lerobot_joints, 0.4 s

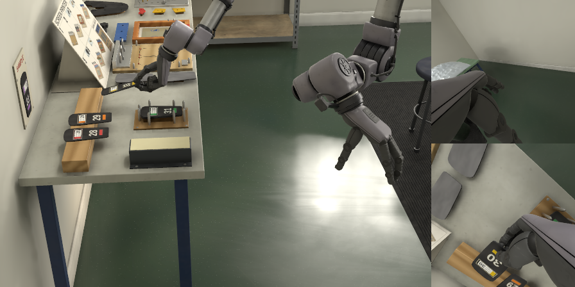R joints -40 31 93 -10 -38 -102, 216 -571 96, 63 -68 -37, -25 27 -93, 0, tips 15 40 124, 21 55 124, 5 53 124, -12 43 56, -28 40 51. L joints 11 -2 94 -43 -98 96, 463 378 258, 19 7 -98, 18 -98 -4, 96, tips 15 12 123, 26 -105 124, 5 -106 125, -16 -106 122, -40 -102 103. Torso joints 666. Base. Camera 1572 876 1040, -66 -54 -52, -63 78 -1
{"right_j1.pos": -39.8, "right_j2.pos": 31.1, "right_j3.pos": 92.7, "right_j4.pos": -9.9, "right_j5.pos": -37.9, "right_j6.pos": -102.1, "right_grip.pos": 0, "right_thumb_x.pos": 15.1, "right_thumb_y.pos": 39.9, "right_thumb_z.pos": 123.7, "right_index_x.pos": 21.2, "right_index_y.pos": 55.4, "right_index_z.pos": 124.1, "right_middle_x.pos": 5.0, "right_middle_y.pos": 52.8, "right_middle_z.pos": 124.2, "right_ring_x.pos": -11.8, "right_ring_y.pos": 42.8, "right_ring_z.pos": 55.8, "right_little_x.pos": -27.6, "right_little_y.pos": 39.6, "right_little_z.pos": 51.1, "left_j1.pos": 10.5, "left_j2.pos": -1.9, "left_j3.pos": 93.7, "left_j4.pos": -42.8, "left_j5.pos": -98.0, "left_j6.pos": 95.6, "left_grip.pos": 100, "left_thumb_x.pos": 15.0, "left_thumb_y.pos": 12.0, "left_thumb_z.pos": 123.1, "left_index_x.pos": 25.9, "left_index_y.pos": -105.4, "left_index_z.pos": 124.4, "left_middle_x.pos": 5.0, "left_middle_y.pos": -106.2, "left_middle_z.pos": 125.3, "left_ring_x.pos": -16.1, "left_ring_y.pos": -106.4, "left_ring_z.pos": 121.7, "left_little_x.pos": -39.7, "left_little_y.pos": -102.0, "left_little_z.pos": 103.2, "t1.pos": 665.5, "forward.pos": 0.0, "left.pos": 0.0, "turn_left.pos": 0.0}

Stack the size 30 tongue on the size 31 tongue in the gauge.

{"right_j1.pos": -41.2, "right_j2.pos": 15.4, "right_j3.pos": 102.5, "right_j4.pos": -20.5, "right_j5.pos": -46.6, "right_j6.pos": -106.5, "right_grip.pos": 0, "right_thumb_x.pos": 16.0, "right_thumb_y.pos": 47.6, "right_thumb_z.pos": 120.7, "right_index_x.pos": 21.2, "right_index_y.pos": 52.0, "right_index_z.pos": 123.1, "right_middle_x.pos": 5.0, "right_middle_y.pos": 49.9, "right_middle_z.pos": 123.0, "right_ring_x.pos": -11.6, "right_ring_y.pos": 42.4, "right_ring_z.pos": 56.0, "right_little_x.pos": -27.5, "right_little_y.pos": 40.1, "right_little_z.pos": 51.1, "left_j1.pos": 10.5, "left_j2.pos": -1.9, "left_j3.pos": 93.7, "left_j4.pos": -42.8, "left_j5.pos": -98.0, "left_j6.pos": 95.6, "left_grip.pos": 100, "left_thumb_x.pos": 15.0, "left_thumb_y.pos": 11.9, "left_thumb_z.pos": 123.1, "left_index_x.pos": 25.9, "left_index_y.pos": -105.4, "left_index_z.pos": 124.4, "left_middle_x.pos": 5.0, "left_middle_y.pos": -106.2, "left_middle_z.pos": 125.3, "left_ring_x.pos": -16.1, "left_ring_y.pos": -106.4, "left_ring_z.pos": 121.7, "left_little_x.pos": -39.7, "left_little_y.pos": -102.0, "left_little_z.pos": 103.2, "t1.pos": 665.5, "forward.pos": 0.1, "left.pos": 0.0, "turn_left.pos": 0.0}
